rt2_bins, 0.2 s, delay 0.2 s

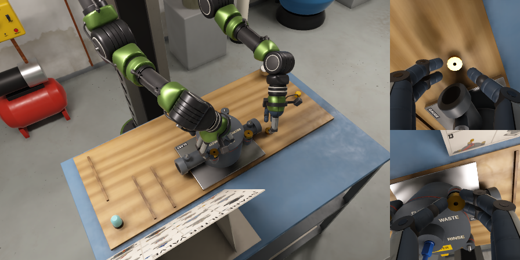R 652 -63 153, 0 0 -100, -15 -99 0, 17, tips 0 -18 143, 12 15 145, -12 17 145. L 614 204 61, 0 0 -100, 83 -55 0, 36, tips 0 27 145, 12 -26 146, -12 -26 147. Base. Camera 1060 -338 903, -54 28 -79, 52 86 -5

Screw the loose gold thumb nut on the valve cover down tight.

0 128 128 129 129 126 119 255 128 128 128 128 129 129 128 127 127 128 128 128 128 128 128 182 128 128 128 128 128 128 128 128 128 128 128 128
